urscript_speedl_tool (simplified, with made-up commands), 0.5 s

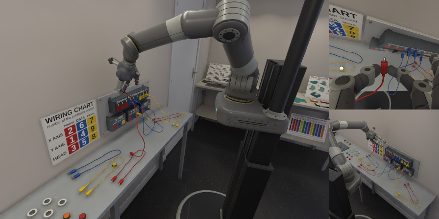R -208 297 905, -28 86 43, 39 -31 87, 10, tips 0 -18 175, 30 99 175, 0 15 178, -30 98 176. Base. Camera 1523, 2 41 91, 100 -6 0

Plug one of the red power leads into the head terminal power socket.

speedl(in_tool([0.070, 0.003, 0.146, -0.16, -0.01, 0.05]), a=5)
rq_move(255)
set_thumb([0.000, 0.000, 0.000])
set_index([0.000, 0.000, 0.000])
set_middle([0.000, 0.000, 0.000])
set_ring([0.000, 0.000, 0.000])
set_base([0.000, 0.000, 0.000])
